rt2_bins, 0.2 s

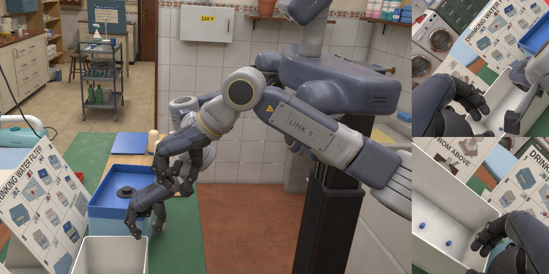R 457 219 187, 0 0 -100, 100 0 0, 24, tips 15 27 125, 24 66 126, 6 66 126, -10 40 66, -22 39 59. L 388 331 387, 0 0 -100, -94 34 0, 20, tips 15 -29 124, 24 -65 125, 7 -64 125, -10 -40 66, -21 -39 59. Base. Camera 418 972 740, -11 -92 -37, -99 10 6

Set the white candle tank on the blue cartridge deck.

0 129 128 127 128 128 128 192 128 128 128 128 128 128 128 128 128 128 128 128 128 128 128 128 128 128 128 128 128 200 128 128 128 128 128 128 128 128 128 128 128 128 128 128 128 128 128 128
